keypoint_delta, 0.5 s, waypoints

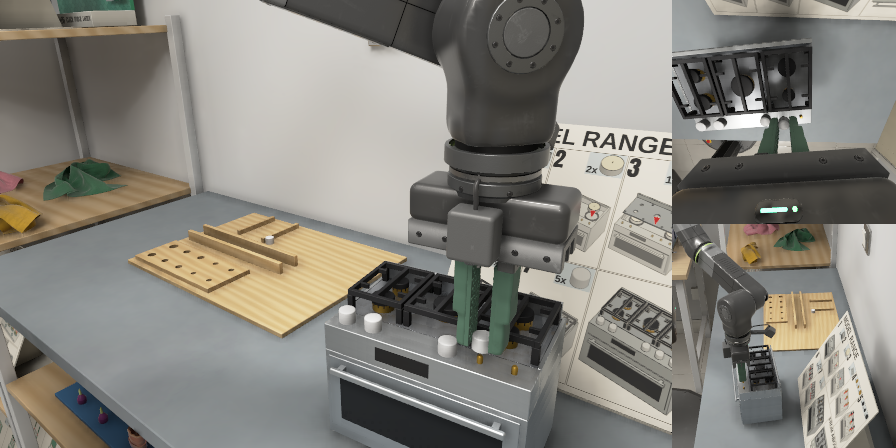R 107 234 359, 0 100 0, 83 0 -56, 15. Base. Camera 393, -1 36 93, 100 4 0

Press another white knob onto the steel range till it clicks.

R500507500513499491489499508 B500500500
